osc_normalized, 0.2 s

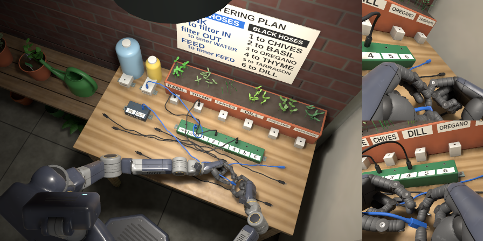R 564 -277 900, -1 74 -67, 100 2 0, 1, tips 17 33 107, 23 54 110, 6 45 63, -10 43 56, -22 42 51. L 561 -253 928, -5 -92 -39, -100 4 3, 18, tips 15 -31 124, 24 -63 125, 6 -64 124, -10 -40 65, -21 -39 59. Base. Camera 139 -332 2372, 33 27 -91, 61 -79 -2

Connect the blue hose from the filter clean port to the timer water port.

[0.000, 0.000, 0.000, 0.000, 0.000, 0.000, 1.00, 0.000, 0.000, 0.000, 0.000, 0.000, 0.000, 0.000, 0.000, 0.000, 0.000, 0.000, 0.000, 0.000, 0.000, 0.000, -0.001, 0.002, -0.039, -0.065, 0.004, 0.001, 0.77, 0.003, -0.041, -0.009, -0.001, 0.020, -0.008, -0.001, 0.020, -0.008, 0.001, -0.002, -0.007, 0.004, 0.000, -0.016, 0.000, 0.000, 0.000]
